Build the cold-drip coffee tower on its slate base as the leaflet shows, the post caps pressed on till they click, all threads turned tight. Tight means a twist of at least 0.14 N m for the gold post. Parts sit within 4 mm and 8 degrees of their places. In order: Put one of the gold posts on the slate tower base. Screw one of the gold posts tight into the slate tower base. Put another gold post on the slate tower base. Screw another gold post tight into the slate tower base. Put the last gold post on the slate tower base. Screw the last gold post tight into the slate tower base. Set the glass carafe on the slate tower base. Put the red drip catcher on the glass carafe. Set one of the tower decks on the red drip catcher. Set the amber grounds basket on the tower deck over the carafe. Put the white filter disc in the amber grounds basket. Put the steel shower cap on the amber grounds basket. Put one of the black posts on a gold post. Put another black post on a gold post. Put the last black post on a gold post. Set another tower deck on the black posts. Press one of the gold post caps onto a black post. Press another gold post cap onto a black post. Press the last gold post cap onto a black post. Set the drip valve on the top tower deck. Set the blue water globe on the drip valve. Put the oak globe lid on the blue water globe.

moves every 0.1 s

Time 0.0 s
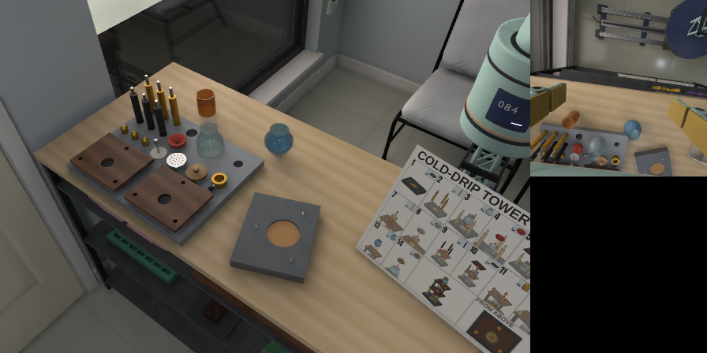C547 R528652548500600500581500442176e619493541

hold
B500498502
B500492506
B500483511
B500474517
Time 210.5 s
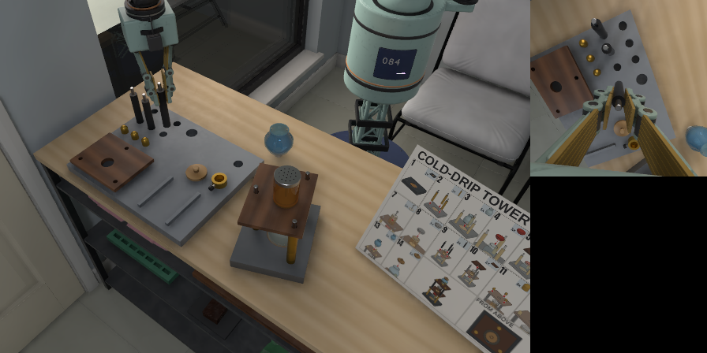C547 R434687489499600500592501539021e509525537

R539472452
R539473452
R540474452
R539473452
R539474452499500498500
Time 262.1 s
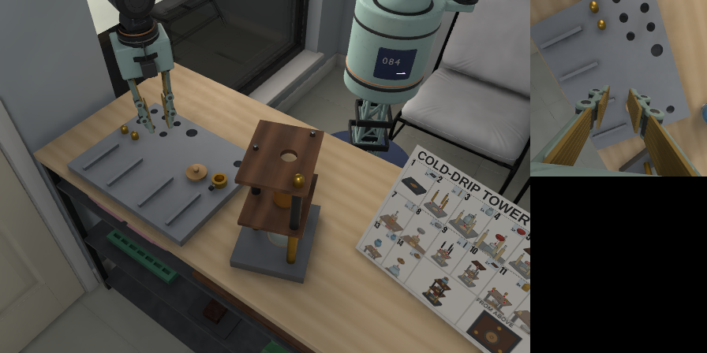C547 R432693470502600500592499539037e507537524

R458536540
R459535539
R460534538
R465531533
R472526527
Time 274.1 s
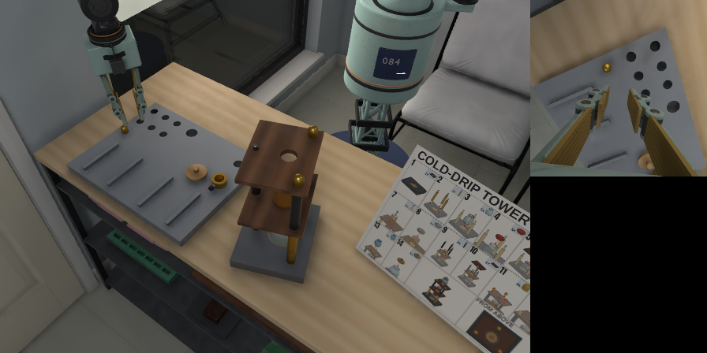C547 R405710496503600500592498539037e488551537

R467525520
R478518513
R487512508
R493505503
hold
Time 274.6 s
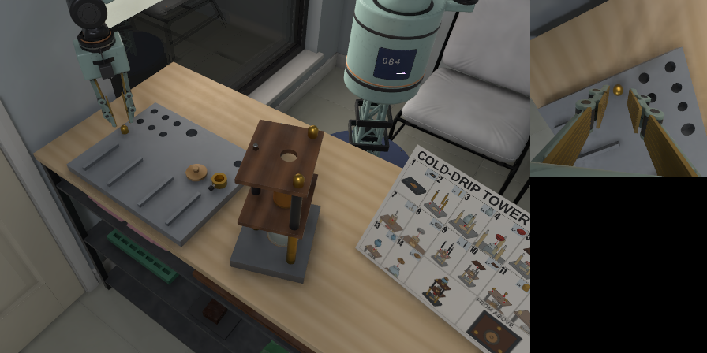C547 R396717501501600499592499539037e481560540

hold
hold
R500505499
R500510500
R500515500
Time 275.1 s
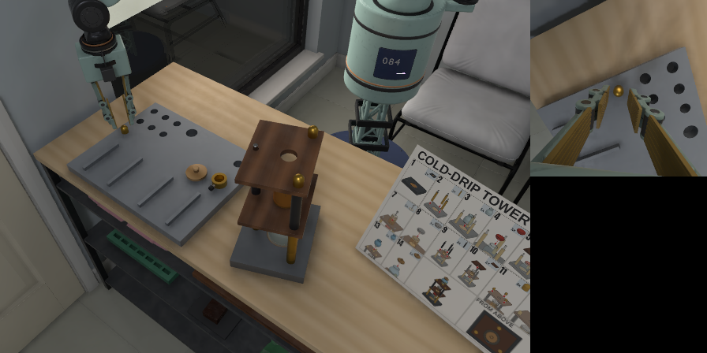C547 R396719501500600500592500539037e481561540

R500516500
R500513499
R499509500
hold
R500501500
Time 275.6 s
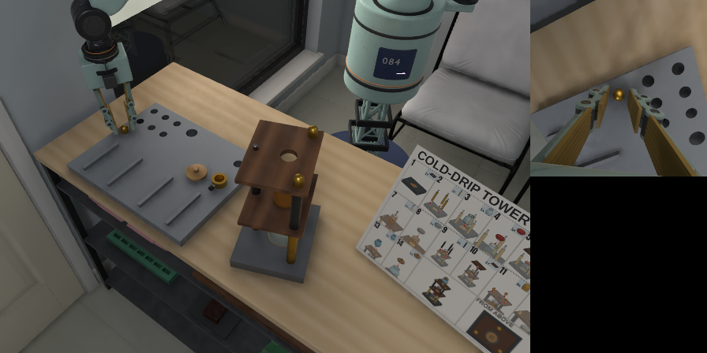C547 R396724501500600500592500539037e479565539

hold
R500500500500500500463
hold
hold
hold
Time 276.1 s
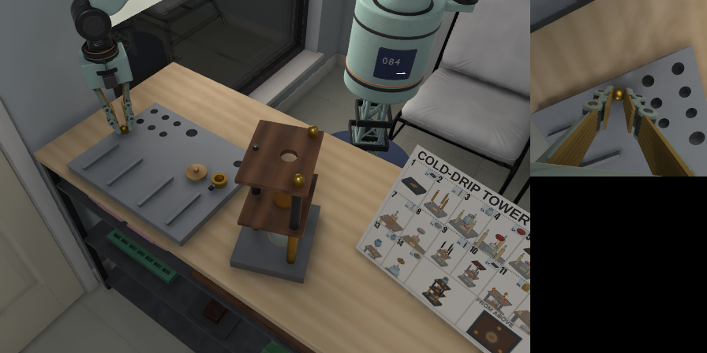C547 R396724501500600500592500539021e479565539

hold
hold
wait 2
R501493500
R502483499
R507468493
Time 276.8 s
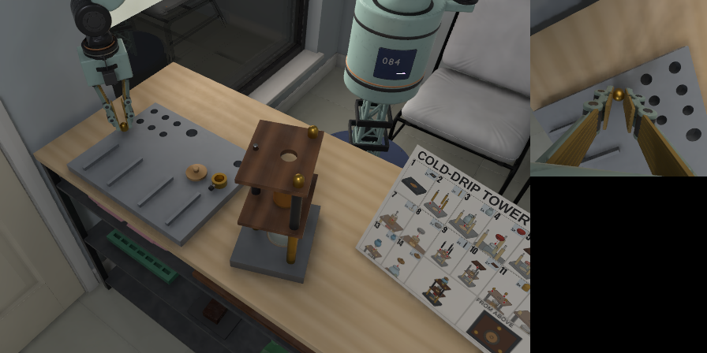C547 R397720501500600499592501539020e480562539

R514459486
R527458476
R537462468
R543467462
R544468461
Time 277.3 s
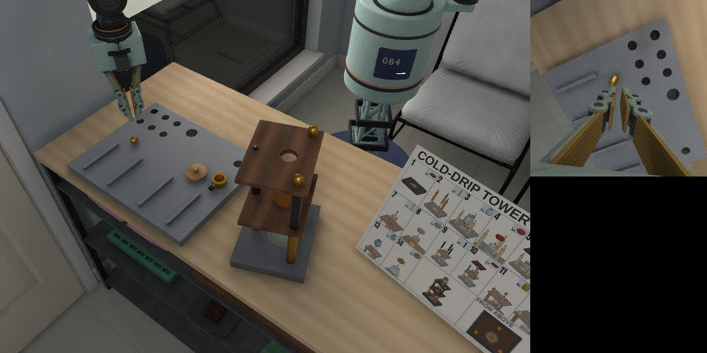C547 R413700486498600499592502539002e494545534

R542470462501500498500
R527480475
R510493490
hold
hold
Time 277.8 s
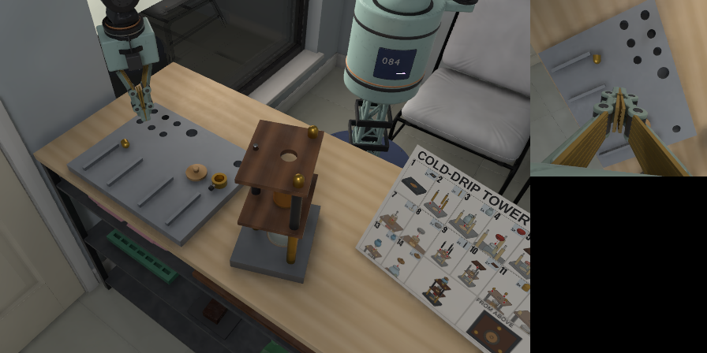C547 R422693478499600500592500539000e503538529

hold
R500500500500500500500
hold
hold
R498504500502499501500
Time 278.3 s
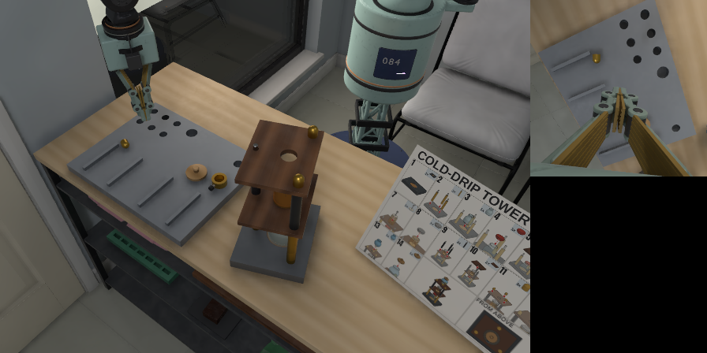C547 R422693478499600500592500539000e502538529

R496508499505498502500
R493514497510496504500
R490519496515494506532
R487523495520493508500
R486526495523493510500
